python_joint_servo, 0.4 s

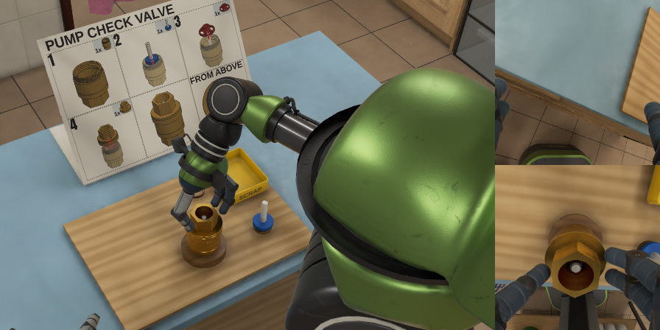R joints -7 18 74 38 -85 100, 578 -93 115, -1 -2 -100, -7 -100 2, 52, tips 0 -35 145, 12 34 146, -12 34 146. L joints 26 -1 84 67 -85 53, 534 256 101, 53 -27 -81, 6 -93 35, 126, tips 0 75 145, 12 -74 147, -12 -74 147. Torso joints 829. Camera -38 517 1128, 46 -53 -71, -73 -68 4
right.servo_j([-0.122, 0.318, 1.289, 0.669, -1.481, 1.750])
right.gripper.move(0.052)
right.move_thumb(0.000, -0.035, 0.145)
right.move_index(0.012, 0.034, 0.146)
right.move_middle(-0.012, 0.034, 0.146)
left.servo_j([0.454, -0.017, 1.468, 1.175, -1.480, 0.934])
left.gripper.move(0.126)
left.move_thumb(0.000, 0.075, 0.145)
left.move_index(0.012, -0.074, 0.147)
left.move_middle(-0.012, -0.074, 0.147)
torso.move(0.829)

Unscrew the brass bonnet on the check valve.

right.servo_j([-0.215, 0.173, 1.488, 0.228, -1.005, 2.775])
right.gripper.move(0.048)
right.move_thumb(0.000, -0.032, 0.145)
right.move_index(0.012, 0.031, 0.146)
right.move_middle(-0.012, 0.031, 0.146)
left.servo_j([0.453, -0.016, 1.466, 1.174, -1.479, 0.934])
